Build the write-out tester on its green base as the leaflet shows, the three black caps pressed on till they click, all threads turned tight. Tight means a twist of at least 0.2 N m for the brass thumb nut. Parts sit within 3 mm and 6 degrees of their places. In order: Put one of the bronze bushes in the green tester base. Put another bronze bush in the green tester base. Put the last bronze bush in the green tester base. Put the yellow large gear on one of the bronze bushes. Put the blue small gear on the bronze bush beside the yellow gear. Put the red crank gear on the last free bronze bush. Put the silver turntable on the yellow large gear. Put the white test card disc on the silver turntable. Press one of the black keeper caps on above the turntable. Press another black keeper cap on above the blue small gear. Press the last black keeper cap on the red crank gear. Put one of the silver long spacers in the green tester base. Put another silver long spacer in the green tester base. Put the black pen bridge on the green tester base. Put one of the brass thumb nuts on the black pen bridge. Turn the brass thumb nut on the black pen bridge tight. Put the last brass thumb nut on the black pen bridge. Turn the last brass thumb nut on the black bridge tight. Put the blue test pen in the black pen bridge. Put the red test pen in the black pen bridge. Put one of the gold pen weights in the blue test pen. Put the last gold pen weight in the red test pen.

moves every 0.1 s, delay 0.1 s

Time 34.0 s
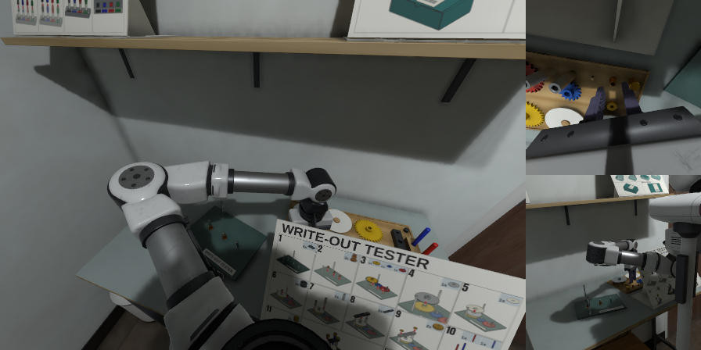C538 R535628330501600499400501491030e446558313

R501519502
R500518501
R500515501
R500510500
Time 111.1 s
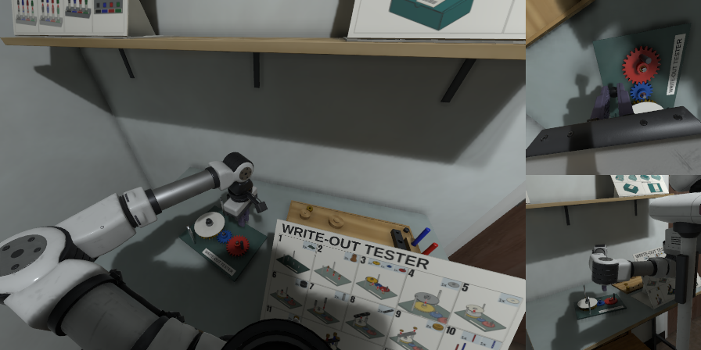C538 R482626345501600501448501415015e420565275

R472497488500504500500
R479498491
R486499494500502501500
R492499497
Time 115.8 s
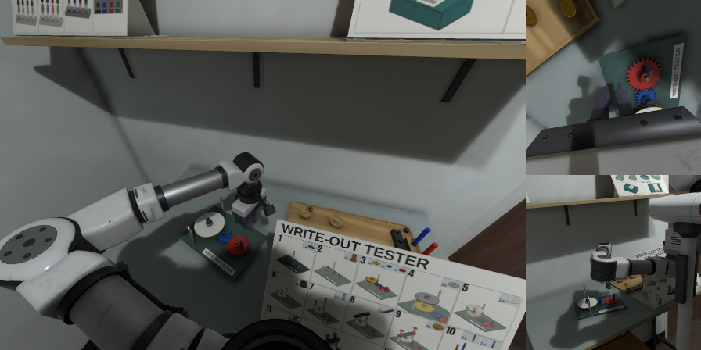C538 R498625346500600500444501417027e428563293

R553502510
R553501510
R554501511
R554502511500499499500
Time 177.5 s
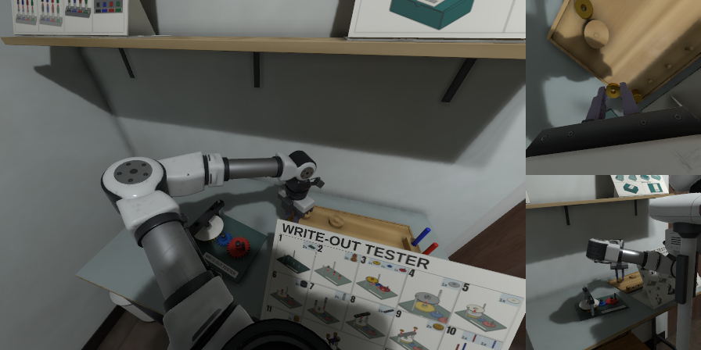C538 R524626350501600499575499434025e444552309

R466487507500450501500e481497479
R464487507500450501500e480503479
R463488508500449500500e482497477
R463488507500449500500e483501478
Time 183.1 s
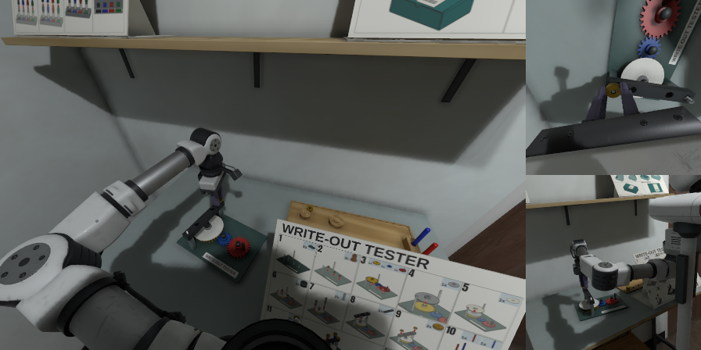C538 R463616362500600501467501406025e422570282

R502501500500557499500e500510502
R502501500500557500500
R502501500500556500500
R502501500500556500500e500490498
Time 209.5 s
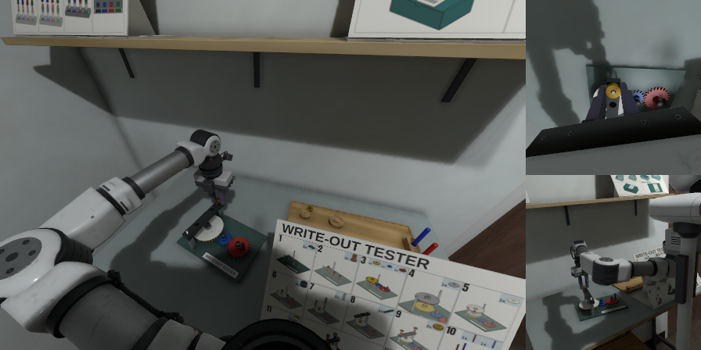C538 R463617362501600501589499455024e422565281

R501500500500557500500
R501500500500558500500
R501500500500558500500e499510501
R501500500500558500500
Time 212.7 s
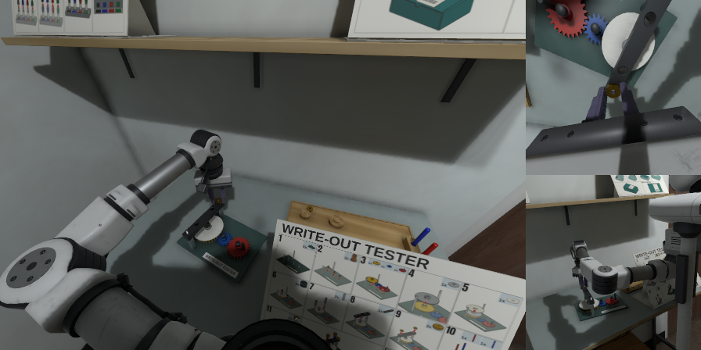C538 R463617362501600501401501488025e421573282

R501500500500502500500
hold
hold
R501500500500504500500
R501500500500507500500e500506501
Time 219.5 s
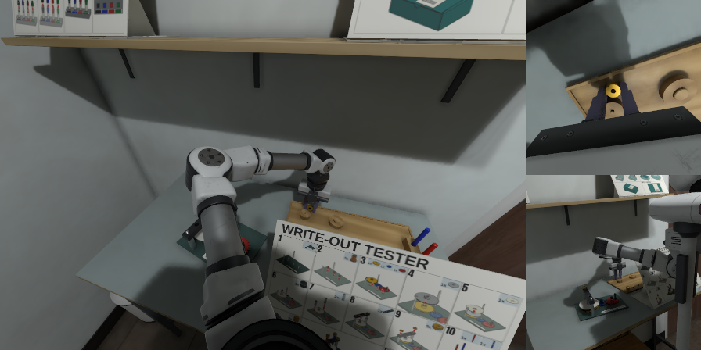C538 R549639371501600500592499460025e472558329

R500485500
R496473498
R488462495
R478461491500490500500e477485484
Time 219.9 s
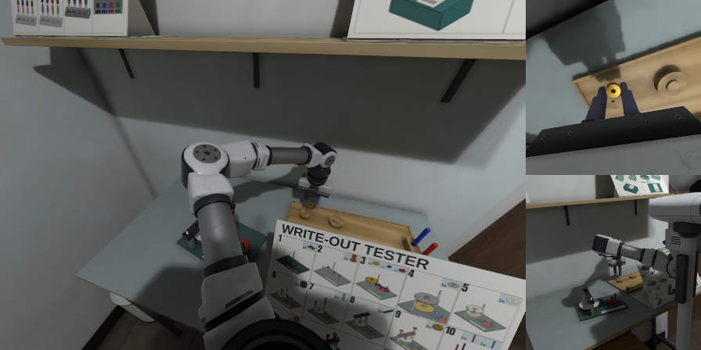C538 R547628370501600500592499460025e469552326

R467468487499474500500e467492480
R459477484499463500500e460501477
R454485483500460500500e459499472
R452491481500461500500e459501469
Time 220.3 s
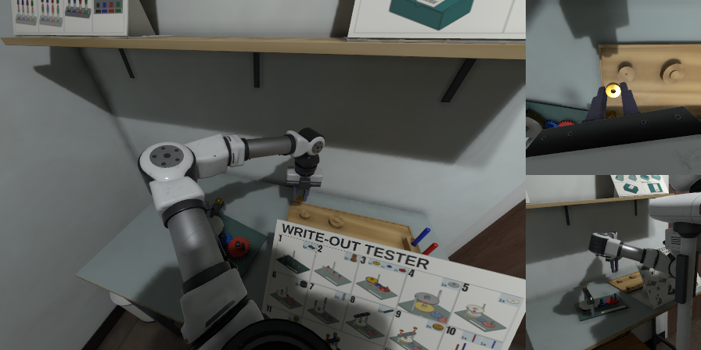C538 R530617364501600500600499507025e453550316

R451493480499463500500e461502467
R451494481499464500500e464499464
R451494481499464500500
R452494481499464500500e470499460
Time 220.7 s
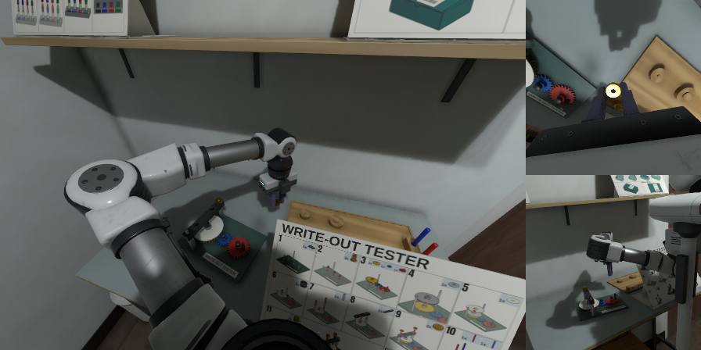C538 R509614356501600500581499559025e437549300

R452494481499464501500e471505460
R451494481499464501500e474502457
R451494481500464500500
R451493481500464500500
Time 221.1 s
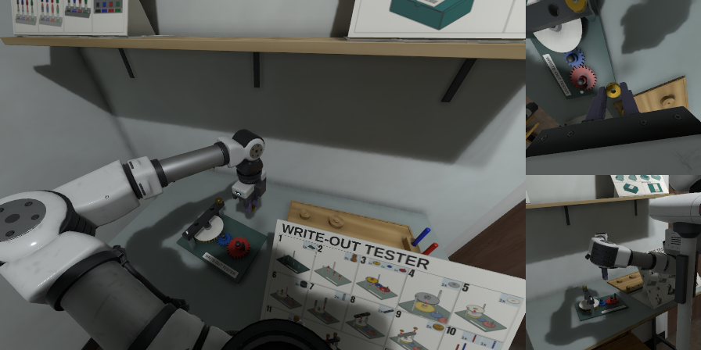C538 R488611347501600501538499592025e426550280

R452493481499464500500e485500456
R452494481499464500500e485510458
R451494481500465500500e489506457
R453494482500466501500e495496459
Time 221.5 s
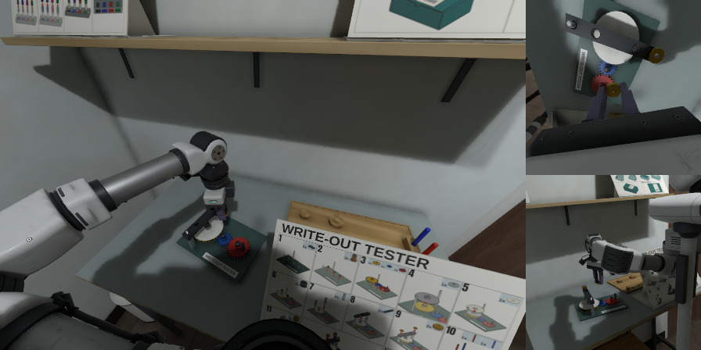C538 R466608339502600501484500599025e420551260

R456494483499467501500e499492464
R462495485499471500500
R468496487500477500500
R476497490500483500500
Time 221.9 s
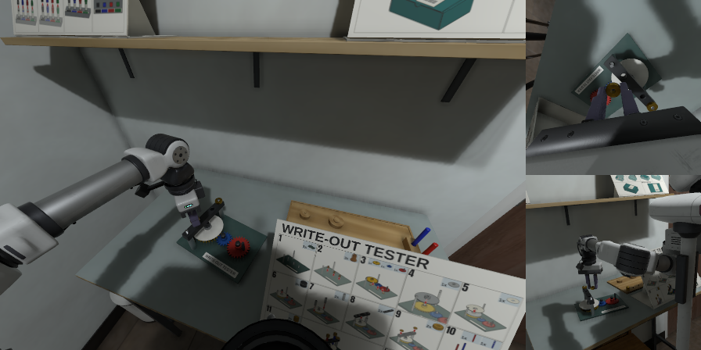C538 R449606333501600501444500583025e420548246

R484497494500488500500
R490498497500493501500
hold
hold
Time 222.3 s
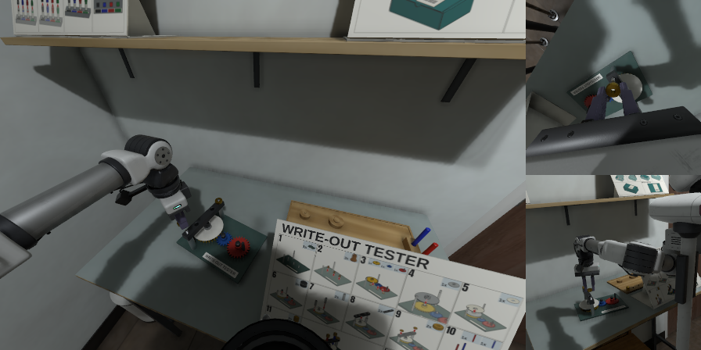C538 R444605331501600501434500575025e420547243

hold
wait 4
R501508500
R502514500499499499500
R502515501
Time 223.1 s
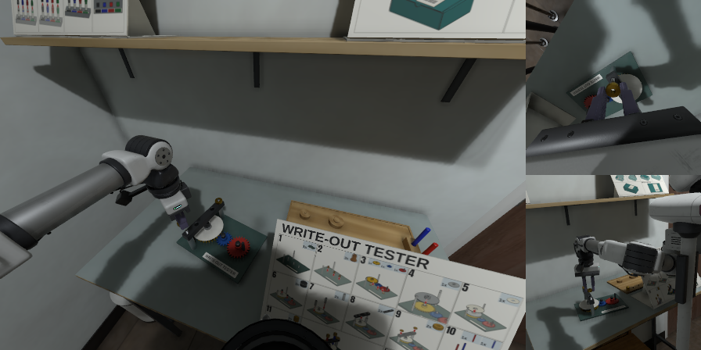C538 R445607331501600500434500575025e420548244

R502513501
R501512500
R500510500
R500509500
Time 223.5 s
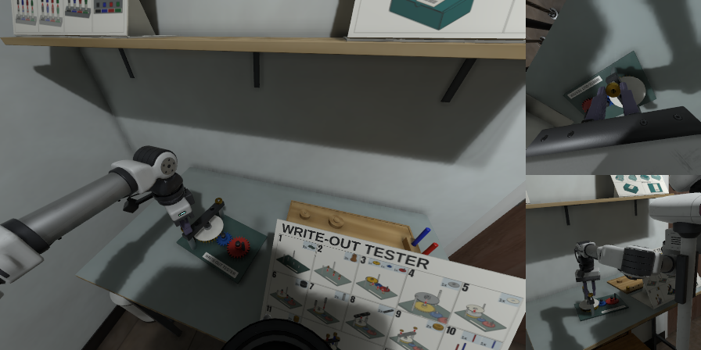C538 R445613331501600500434501575025e419550244

R500508500
R500505500
R501502500
hold
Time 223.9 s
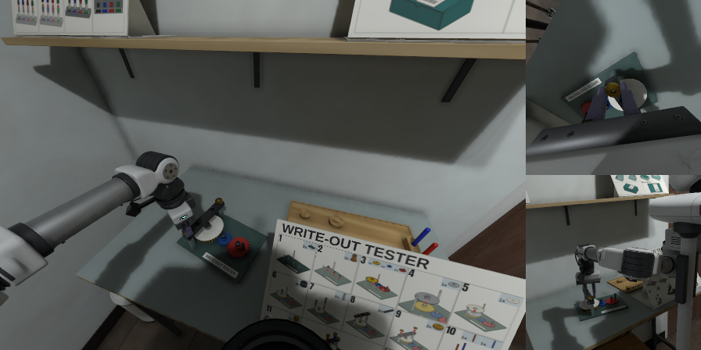C538 R445615331501600500434501575025e419551245

hold
R501502500501524500500
R501502500501547500500e494520499
R501502500500555499500
R501502500500556499500
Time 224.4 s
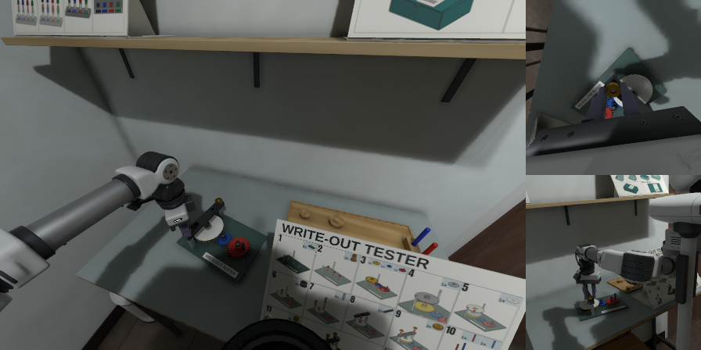C538 R445615331501600500472500596025e417557245

R501502500501556499500
R501502500500556499500
R501502500500556499500
R501502500501556499500
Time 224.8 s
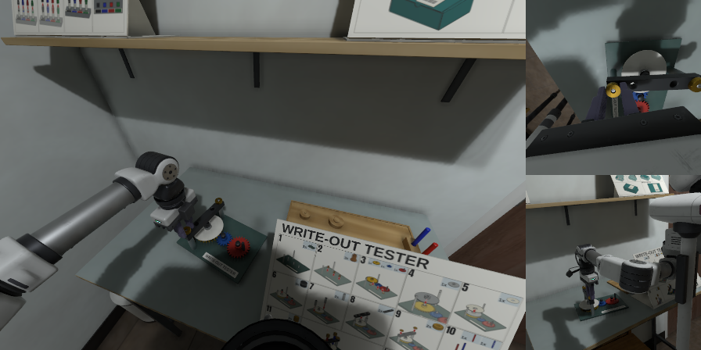C538 R445615331501600500553500585025e416562245

R501502500501557499500
R501502500501557499500e498517503
R501502501500556499500
R501502501500556499500
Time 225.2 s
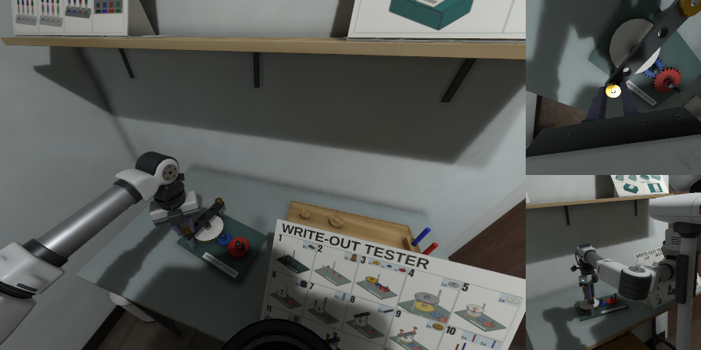C538 R445615331501600500598499518025e415568246

R501502501501556499500
R501502501501557499500
R501502501500557499500e500497499
R501502501500556499500
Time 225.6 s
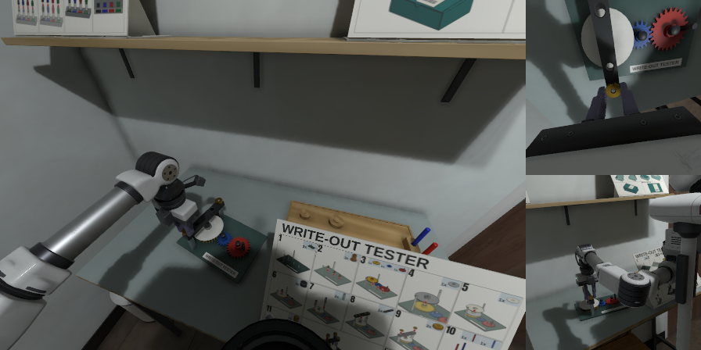C538 R445615331501600500579500439025e415570246

R501501501500556499500
R501501501500556499500
R502501501500556499500e500495498
R502501501500557499500
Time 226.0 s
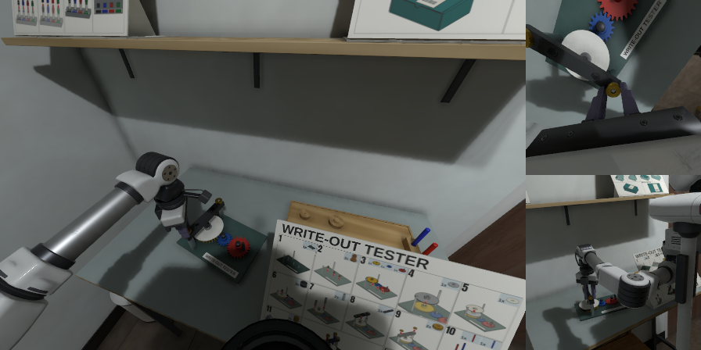C538 R445616331501600500508500400025e415571246

R502501501500557499500
R502501501500556499500
R502501501500556499500e500498500
R502501501500556499500e501489499
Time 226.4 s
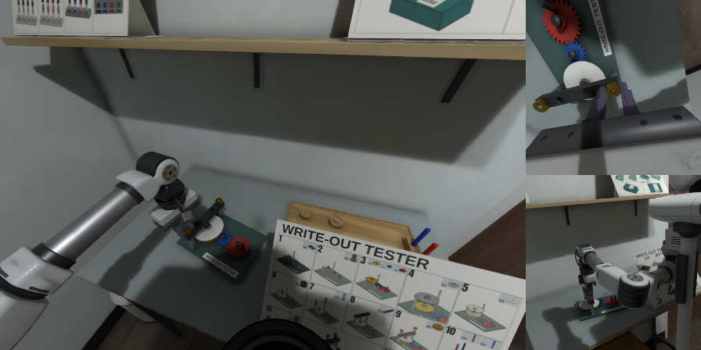C538 R445616331501600500431501428025e415571247

R502501501500556499500
R502501501500553499500
R502501501500534499500
hold
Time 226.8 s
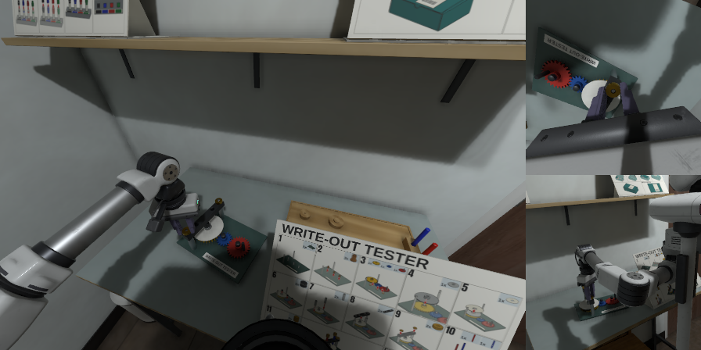C538 R445616331501600500400501496025e415572247

hold
hold
R502501501501501499510
R502501501501501499509
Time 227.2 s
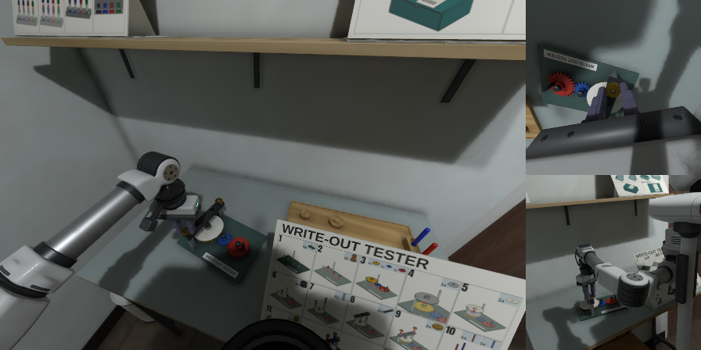C538 R445616331501600500400501501025e415572247

R502501501500500499500
hold
R501501500
hold
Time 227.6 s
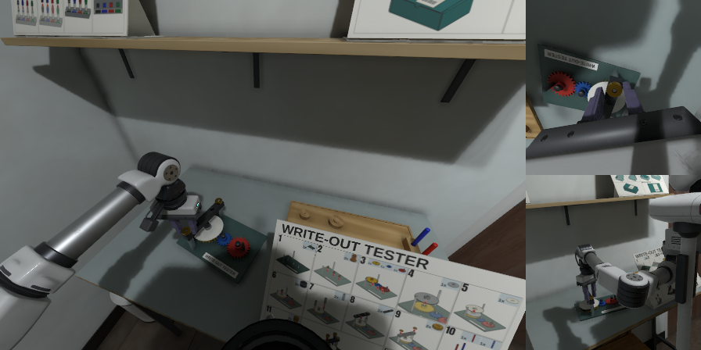C538 R445616331501600500400501501034e414572247

R499499500500488500500
R500500500500465500500
R500500499500450500500
R500500499500445500500
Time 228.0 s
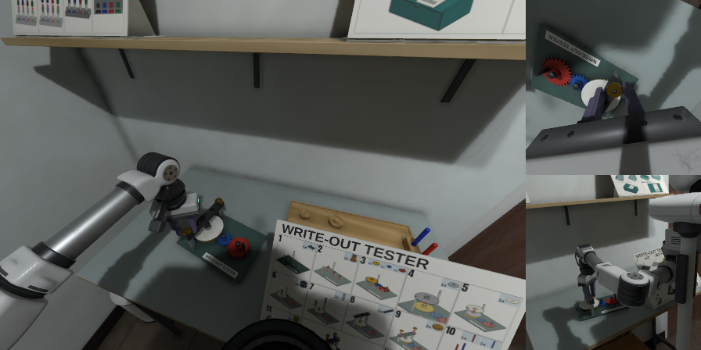C538 R445616331501600500409501458034e415570246

R500500500499444500500
R500500500499445500500
R499500500500445500500
R500500500500444500500
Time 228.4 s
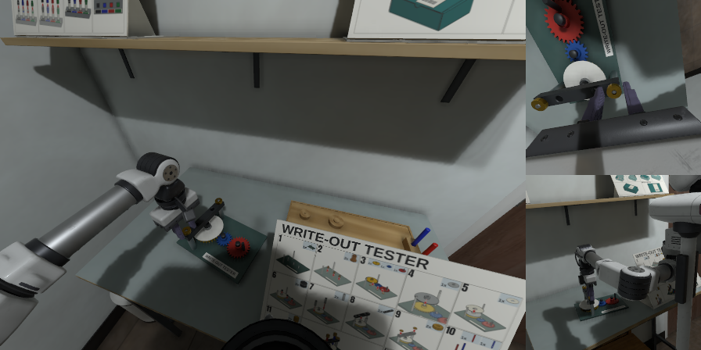C538 R445616331501600500470501405034e415565245

R500499500499444500500
R500500500500445500500
R500500500500445501500e504482497
R500500500500445500500
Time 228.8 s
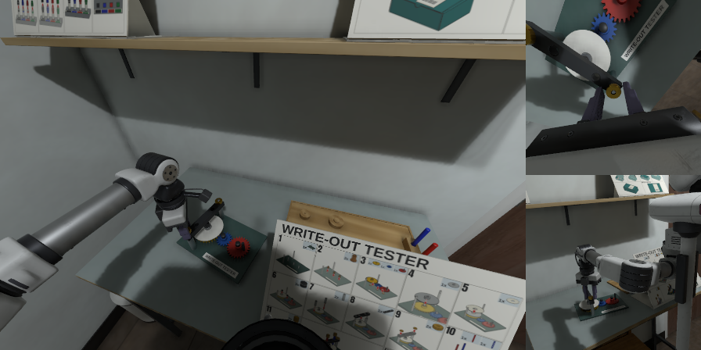C538 R445616331501600500551500414034e417558245

R500500500500444500500
R500500500499444500500
R499500500499445500500
R500499500500445500500e502494499
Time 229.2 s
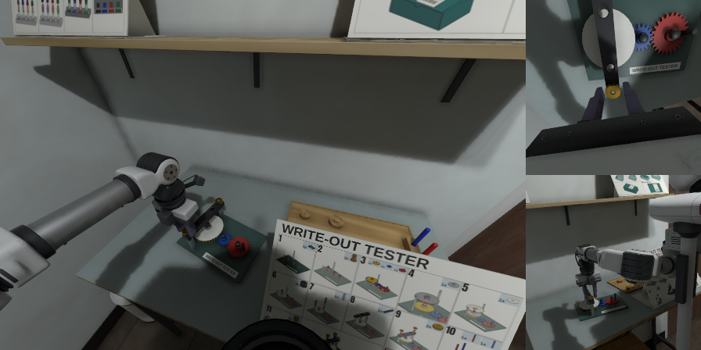C538 R445616331502600500598498480034e419551245

R500499499500445500500e500500497
R500500500500444500500e500501499
R500501500499444501500e499503501
R500500500499445501500
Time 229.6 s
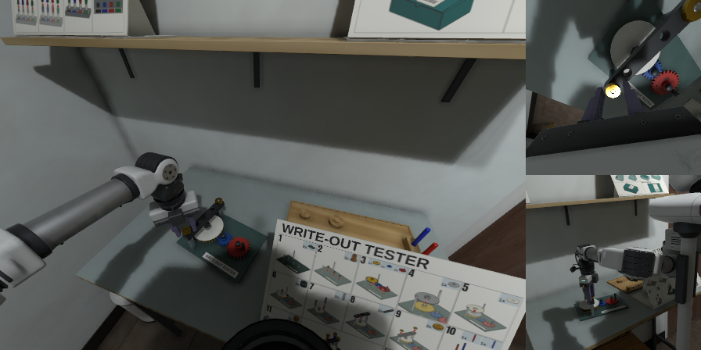C538 R445616331501600500580499560034e419551244

R500500500500445500500e500500500
R500500500500444500500e499502499
R500500500500444500500
R500500500499445500500e500501501
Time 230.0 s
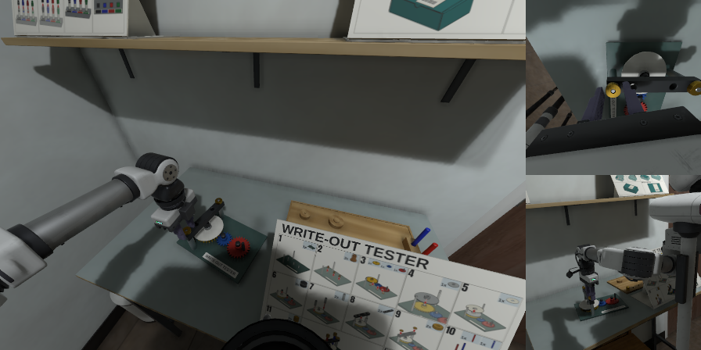C538 R445616331502600501509499600034e419549244

R500500500499445500500e499503500
R500500500500445500500
R499500500500457501466
R500500500499479500500
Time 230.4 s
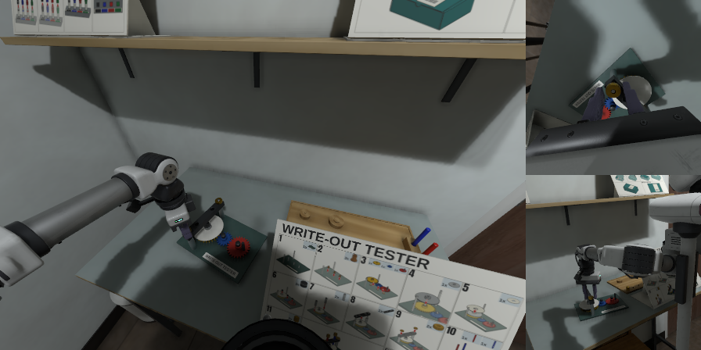C538 R445616331501600501438500578034e420547244

hold
R500500500500500500500
hold
hold
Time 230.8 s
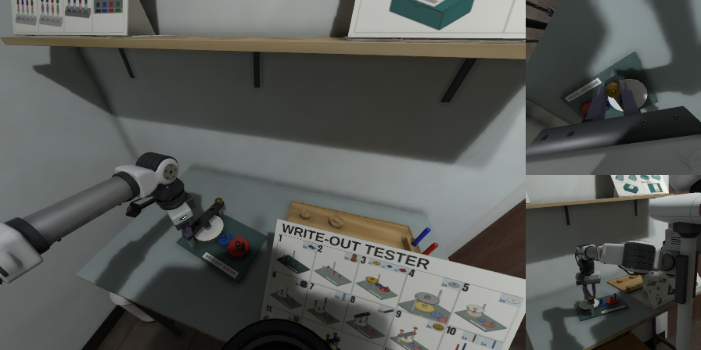C538 R445616331501600500434501575025e420546244

R500500500500513500500
R500500500500535500500
R500500500501551500500
R500500500501556500500e493521500
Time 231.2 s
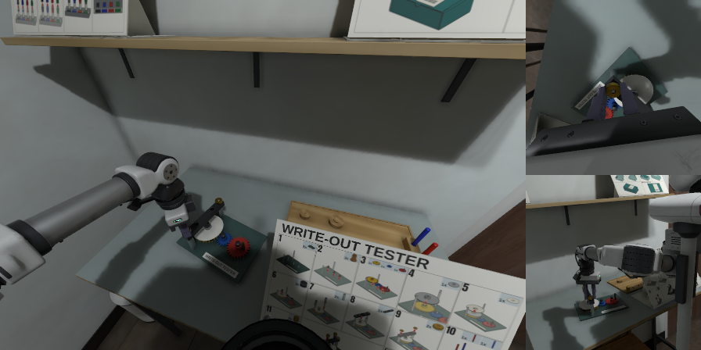C538 R445616331501600500473500596025e419550244

R500500500501556500500
R500500500501556499500
R500500500501556499500
R500500501501556499500
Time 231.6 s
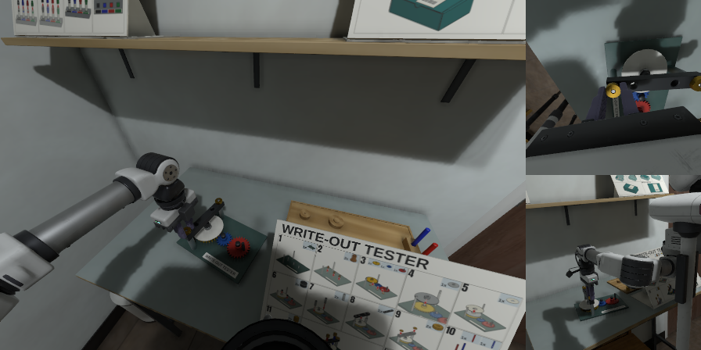C538 R445616331501600500555499584025e417558245

R501500501501556500500
R501500501501556500500
R501500501501557499500e497518502
R501500501501557499500
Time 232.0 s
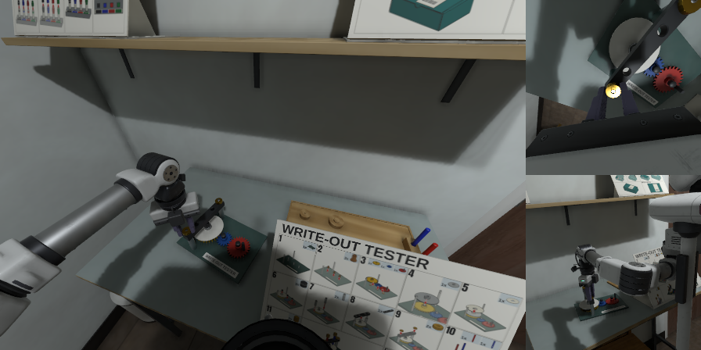C538 R445616331501600500599499514025e415564245

R501500501501556499500
R501500501500556499500
R501500501500556499500
R502500501500556499500
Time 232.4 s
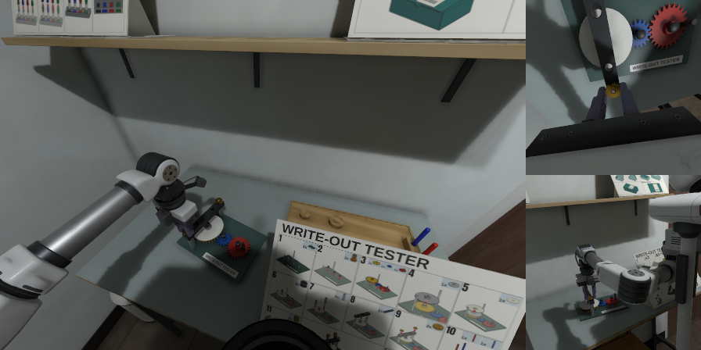C538 R445616331501600500576500436025e415569246

R502500501500557499500
R502500501500557499500e500497499
R502500501500556499500
R502500501500556499500
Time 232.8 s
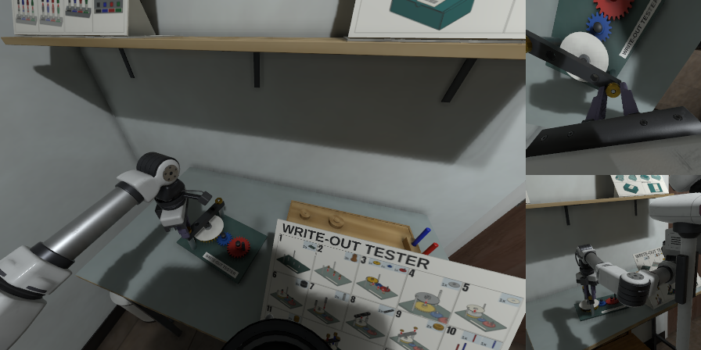C538 R445616331500600500502500400025e415570246

R502500500500557498500
R502500500500557499500e501492500
R502500500500556499500
R502500500500556499500e500501501
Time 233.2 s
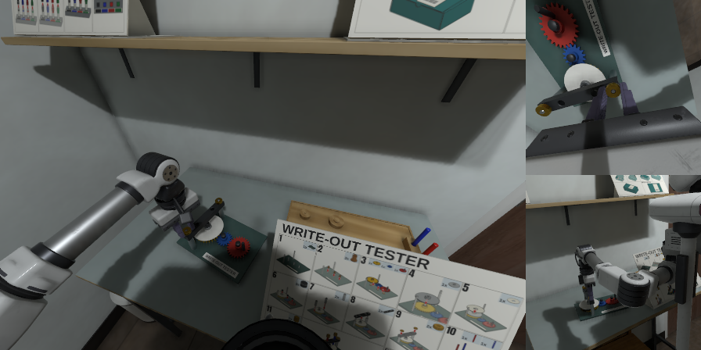C538 R445616331501600500426501432025e415571246

R502500500500557499500
R502500500501557499500
R502500500500544499500
R502500500500521499500
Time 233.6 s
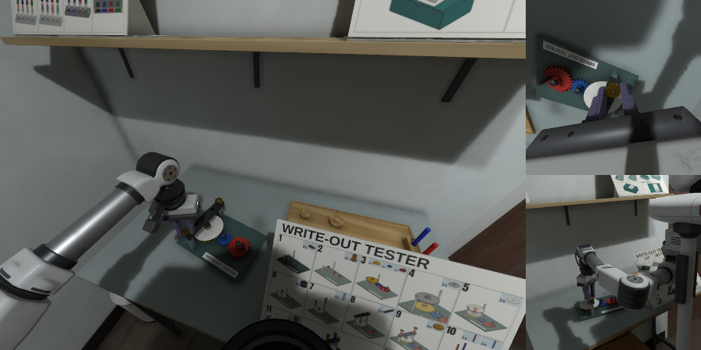C538 R445616331501600500400501504025e414574247

hold
hold
R501500500500500499510
hold
hold
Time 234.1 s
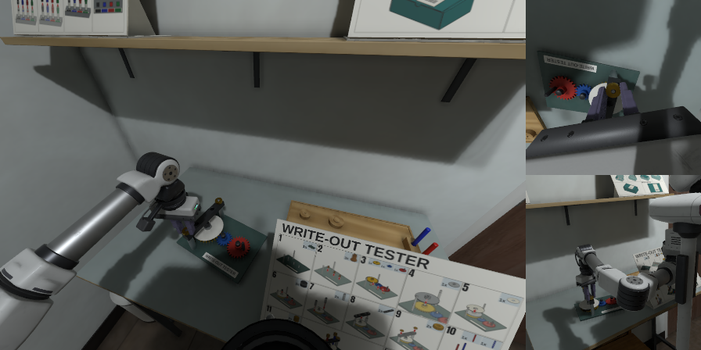C538 R445616331501600500400501509027e414574247

hold
R501500500500496500500
R500500500500476500500
R500500500500455500500
